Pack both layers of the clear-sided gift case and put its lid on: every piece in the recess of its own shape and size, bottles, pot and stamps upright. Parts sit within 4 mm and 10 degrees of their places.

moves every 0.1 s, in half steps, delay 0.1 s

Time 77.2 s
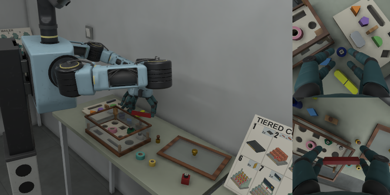C523 R497636523501600501591499459089t519447631i519552631m481554631r481446631e513565449 L479657578454588492482500598031t519523632i519477631m481477631r481523631e432587600

R375536424500562503500 L499500498
R401566439498550501500
R429594457498534504500m500491501r500508501
R461606478498518504500
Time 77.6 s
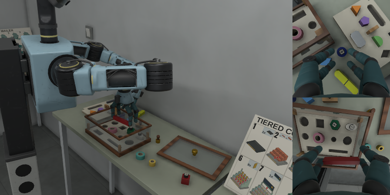C523 R479643512501600501573500432089t519447631i519552631m481554631r481446631e513569447 L478658578454588492482500598031t519523632i519477631m481477631r481523631e432587600

R481602490500508503500r500509500
R492582496
R496560498m500491501
R496538498
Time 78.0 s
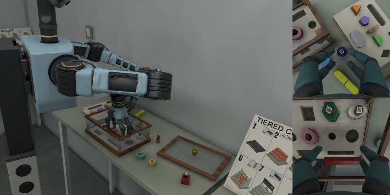C523 R475659510500600500569500428089t519447631i519552631m481554631r481446631e512577450 L479658578454588492482500598031t519523632i519477631m481477631r481523631e432587600

R499522498r500510501
Rm500490501
hold
hold
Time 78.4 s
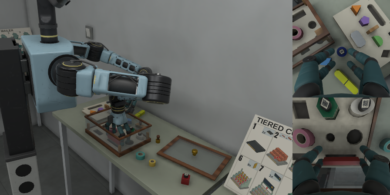C523 R475664510500600500569501428089t519447631i519552631m481554631r481446630e512579450 L479658578454588492482500598031t519523632i519477631m481477631r481523631e432587600

Rr500510502
hold
Rr500511502
Rm500490501
hold
hold
Rm500489502
R497500500
Rr500512502
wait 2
R497502500m500488501r500512501 L497510500
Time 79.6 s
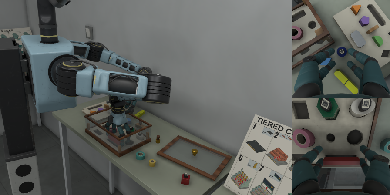C523 R475664510500600501569501428089t519447631i519552631m481554631r481446631e512579450 L479658578454588492482500598031t519523632i519477631m481477631r481523631e432587600

R494506499499498498500 L496522501
R494510499 L496532501
R496512498 L498536501
R497512500m500487501 L499534498
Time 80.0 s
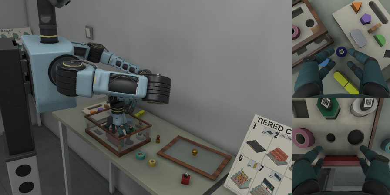C523 R475665510500600500570500428089t519447631i519552631m481554631r481446631e512580451 L478662578454588492482500598031t519523632i519477631m481477631r481523631e433589599

R499512498 L499530498t500494499i500505500m500504500r500496500
R499510498 L499522498500500500500i500510500
R499508498t500495500i500506500m500493502r500507502 L497516500t500494499i500504500m500505500r500496500
Rm500494502r500506502 L497510500t500495500i500504500m500504500r500496500
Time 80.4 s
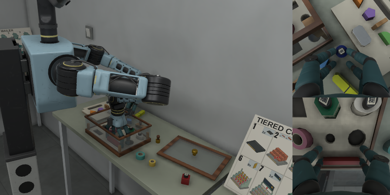C523 R475667510500600500570500428091t519446631i519554631m481554631r481446631e512581452 L479666578454588491482500598019t519518631i519483631m481481631r481520631e433591597

Rt500496500m500494502r500506502 Li500503500m500504500r500496500
Rm500495502r500505502 Lm500504500r500496500
Rt500497500i500503500m500498502r500502502 Li500502500m500502500r500499500
R499498498m500500501r500501501 Lt500496498i500507498m500505498r500495498
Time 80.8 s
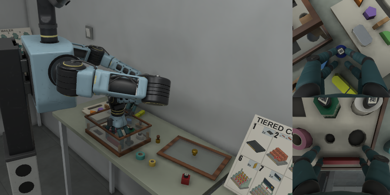C523 R475667510500600500570500428101t519441631i519559631m481555632r481445632e512581452 L478667578454588491482500598016t519515631i519484631m481485631r481516631e433591597

Rm500501501r500500501 Lt500494497i500510496m500508497r500492497
R497494500m500501500r500499500 Lm500507497
R497488500m500502500r500498500 L499498498
R497474500m500503499r500497499e503482497 L499494498r500499499
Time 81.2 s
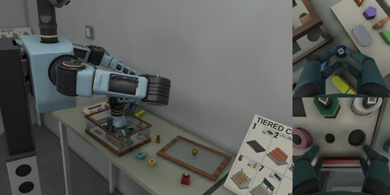C523 R475666510500600500570500428105t519439631i519561631m481556633r481444633e512581452 L478667578454588491482500598016t519516631i519484631m481492628r481509628e433591597

R499456498m500504499r500496499e503472495 L499486498
R499436498m500503499r500496499e505460488 L497472500
R499418498t500506500i500495500m500497499r500503499 L497454500
R500396497500502500500t500512500i500489500m500491499r500509499 L499436498
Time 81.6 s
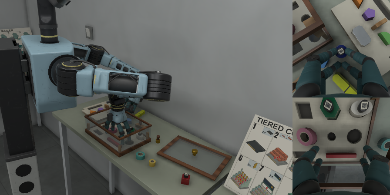C523 R475657510500600500570500428102t519441631i519560631m481559632r481441632e513575450 L479664578454588492482500598016t519516630i519484631m481493628r481509628e433589598

R505386493500508500500t500512500i500489500m500490499r500510499 L501420494500502500500
R525402474498530501500t500512500i500489500m500490500r500510500 L506402482500512500500
R550434454498556501500t500512500i500489500m500489500r500511500 L511388470500526500500
R567466437498574501500t500512500i500489500m500489500r500511500 L510390456500546500500e533430483
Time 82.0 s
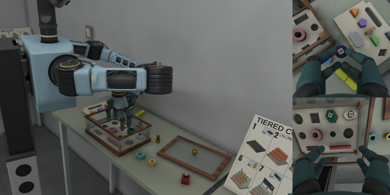C523 R478641508500600500559500420073t519457631i519546632m481546631r481454631e512567442 L479649576454589494487500599016t519516630i519484631m481493628r481509628e433583600

R575488431500582500500t500512500i500489500m500489500r500511500 L506400444498564501500e538416474
R577498429500584500500t500510500i500489500m500489500r500511500 L499422442501576502500
R577506429499584498500t500505500i500489500m500489500r500511500 L491438445501580502500e535426464
R575512431497584500500i500498499m500497499r500503499 L485456447501582502500e526430466
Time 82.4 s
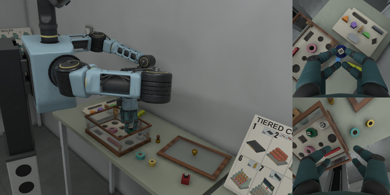C523 R491640496500600501516501401048t519470631i519533632m481533632r481467632e509568423 L480634568455589513526500596016t519516630i519484631m481493628r481509628e438570596

R575516433497584500500t500507499i500493499m500493499r500507499 L482464450500582503500e522430464
R573522432499584498500t500502499i500497499m500497499r500503499 L481474451498582501500e517446468
R576526432499584498500t500504499i500492499m500492499r500508499 L479480452498582501500
R575534433499582498500t500498500i500499500m500499500r500501500e466512445 L478486454500582500500
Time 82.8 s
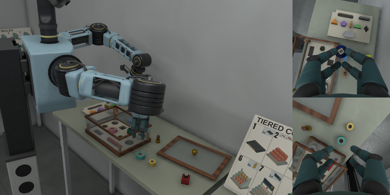C523 R504643485499600501468500405039t519473630i519528631m481528630r481472630e502570410 L478630560466588532568500574016t519516630i519484631m481493628r481509628e441560591

R572542436499580498500t500498501e471510459 L474492456500582500500
R564554442499572498500m500502501e480510472 L473498460500582500500
R553562451499560498500 L470506463498580501500
R536562468499542498500 L463516468498580501500
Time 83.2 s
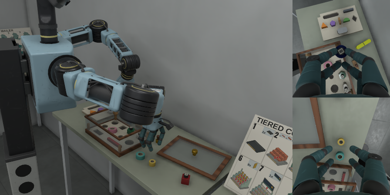C523 R515652475499600500432500427040t519471631i519528631m481528631r481472631e498572404 L474629553484588544594500534016t519516630i519484631m481493628r481509628e442557589

R519554482499524498500 L458532475498576501500
R506536492 L456562487500562500500
R500520497 L459588500500544500500
R497508500 L468602505
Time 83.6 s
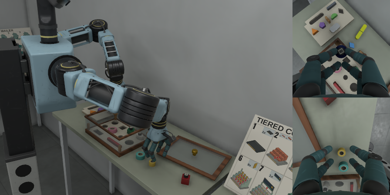C523 R518659472500600500424500435041t519471631i519528631m481529631r481472631e498574405 L469638550502588547600500497016t519516630i519484631m481493628r481509628e442558589

R498504501 L483602504498510501500e512566498
L491590502
L496578501
L497560500
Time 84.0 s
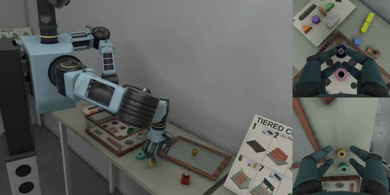C523 R518660472500600500424500435041t519471631i519528631m481529631r481472631e499574405 L467653551503588547600501493016t519516630i519484631m481493628r481509628e444568589

L497546500
L497530500
L498518501
R497498500500502500500 L498508501
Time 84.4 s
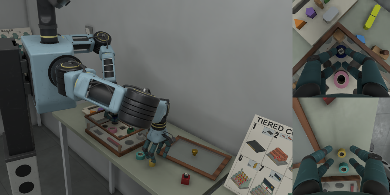C523 R518660472500600500424500435041t519471631i519528631m481529631r481472631e499574405 L467660551503588547600501493016t519516630i519484631m481493628r481509628e445572587

hold
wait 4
R497498503 L497500503
hold
hold
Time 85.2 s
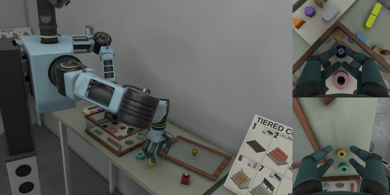C523 R518660472500600500424500435041t519471631i519528631m481529631r481472631e499574405 L467660551503588547600500493016t519516630i519484631m481493628r481509628e445572588

hold
L494502502502500499500
L493506504
L493510504
L495512504
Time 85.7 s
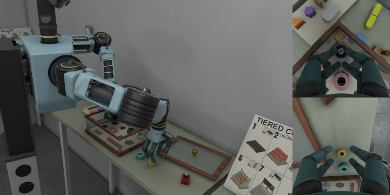C523 R518660472500600500424500435041t519471631i519528631m481529631r481472631e499574405 L466661551503588547600500492016t519516630i519484631m481493628r481509628e445573588

L497514503
L498514501
L498514501
L498510501t500494498m500499500
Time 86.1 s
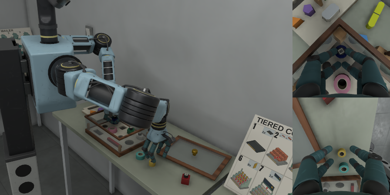C523 R518660472500600500424500435041t519471631i519528631m481529631r481472631e499574405 L466664551503588547600500493016t519516630i519484631m481493628r481509628e445574587

Lt500496499i500506498m500497501r500502501
L497502500t500501500i500501500m500492503r500507503
Lt500503500i500497500m500490503r500510503
Lm500491502
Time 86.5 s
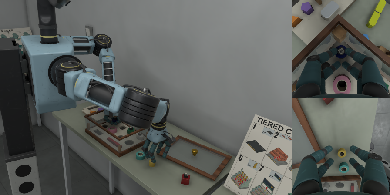C523 R518660472500600500424500435041t519471631i519528631m481529631r481472631e499574405 L466665551503588547600500493016t519516631i519484631m481488629r481512629e445575587

Lt500502500i500497500
hold
hold
L497496503
L497494503
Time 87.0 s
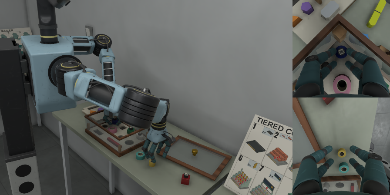C523 R518660472500600500424500435041t519471631i519528631m481529631r481472631e499574405 L466665551503588547600500493022t519519631i519481631m481481631r481519631e445575587

L498488501
L497476500
L497460500
L497440500
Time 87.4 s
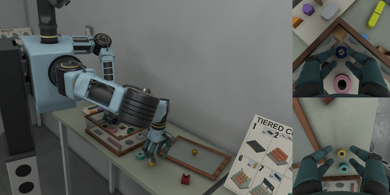C523 R518660472500600500424500435041t519471631i519528631m481529631r481472631e499574405 L466662551503588547600500493022t519519631i519481631m481481631r481519631e445573588

L497430497497498500500
L497442484484492500500
L500462469467486501500
L500482456454480501500
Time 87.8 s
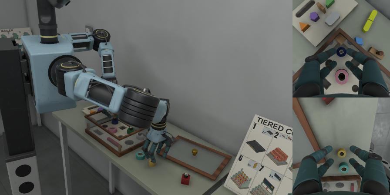C523 R518660472500600500424500435041t519471631i519528631m481529631r481472631e499574405 L466652550503590543600500495022t519519631i519481631m481481631r481519631e442568592

L501494450448476499500
L500504446446474498500
L501510445445474496500t500507500i500493500m500493500r500507500
L500512453452478495500t500518500i500482500m500482500r500518500
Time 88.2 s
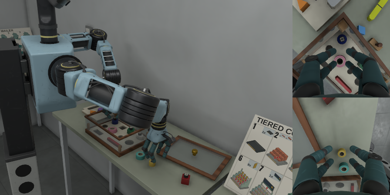C523 R518660472500600500424500435041t519471631i519528631m481529631r481472631e499574405 L466652541499599516600500508023t519519631i519481631m481481631r481519631e436572598

L499514464462482495500
L498516473471486496500i500489500r500512500
L498516476475488495500m500495500
L498516481481490495500
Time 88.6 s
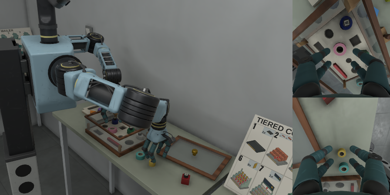C523 R518660472500600500424500435041t519471631i519528631m481529631r481472631e499574405 L467654534501600494598500518056t519536631i519464631m481464631r481535631e432577602

L497518487486494496500
L495518491490496498500
L496516493493498498500
L498512494494498499500
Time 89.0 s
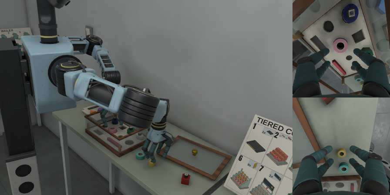C523 R518660472500600500424500435041t519471631i519528631m481529631r481472631e499574405 L467657531503599486598500522057t519537631i519464631m481463631r481537631e430580603

L497510497496498498500
L499506498
L497502500499498498500
L497500500
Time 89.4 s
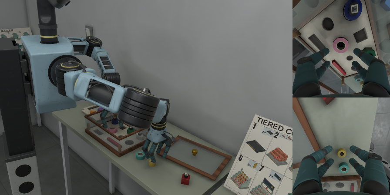C523 R518660472500600500424500435041t519471631i519528631m481529631r481472631e499574405 L467659531504599484597500523057t519537631i519464631m481463631r481537631e430581603

hold
hold
L497508500498500501500e502500499
L494518499e502502499
L493526498
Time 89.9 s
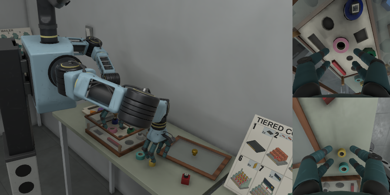C523 R518660472500600500424500435041t519471631i519528631m481529631r481472631e499574405 L467660530504599483597500524057t519537631i519464631m481463631r481537631e430581603

L496528498
L496528498
L497524500t500495500i500505500m500505500r500495500
L498518501
